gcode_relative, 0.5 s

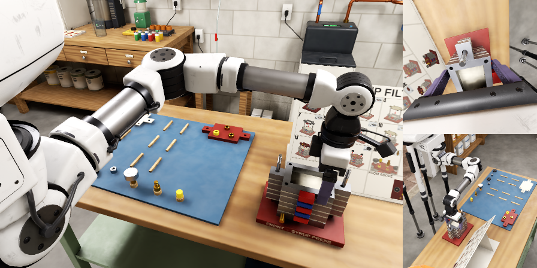R 631 -402 124, 1 0 -100, -100 0 -1, 100. Base. Camera 130 -317 567, 76 32 -57, 37 -93 -3

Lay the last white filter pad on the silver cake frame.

G91 G1 X2.3 Y5.8 Z54.8
